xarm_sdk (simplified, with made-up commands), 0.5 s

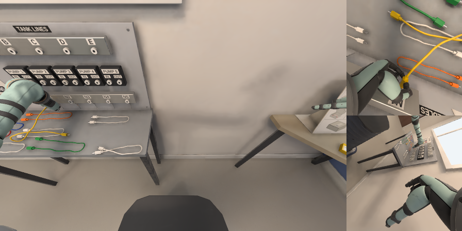R 343 -442 1155, 45 -12 -88, 26 97 0, 60, tips 13 -11 103, 13 89 104, 5 36 63. L 566 652 958, 44 80 -40, -13 49 86, 3, tips 14 -28 89, 16 -49 91, 5 -38 52. Base. Head 0 43. Camera 131 1 1381, 65 0 -76, 0 -100 0
right.set_servo_cartesian([343.5, -441.9, 1155.1, -179.9, 27.8, 165.0])
right.set_gripper_position(638)
right.move_thumb(12.7, -10.6, 103.2)
right.move_index(13.1, 88.8, 103.9)
right.move_middle(4.7, 36.1, 63.0)
left.set_servo_cartesian([565.9, 652.3, 957.5, 114.7, 19.0, 159.6])
left.set_gripper_position(31)
left.move_thumb(14.1, -27.6, 89.5)
left.move_index(16.0, -48.7, 91.2)
left.move_middle(5.3, -37.6, 52.1)
base.move(0.0, 0.0, 0.0)
head.move(0.0, 42.9)

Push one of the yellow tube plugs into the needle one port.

right.set_servo_cartesian([343.0, -442.2, 1154.9, -180.0, 27.8, 165.0])
right.set_gripper_position(640)
right.move_thumb(12.6, -10.3, 103.3)
right.move_index(13.8, 89.0, 104.3)
right.move_middle(4.8, 35.5, 63.4)
left.set_servo_cartesian([571.2, 651.5, 958.4, 114.7, 19.0, 159.6])
left.set_gripper_position(0)
left.move_thumb(17.1, -45.7, 80.4)
left.move_index(19.5, -30.4, 79.1)
left.move_middle(5.3, -37.7, 53.1)
base.move(0.1, -0.2, 0.0)
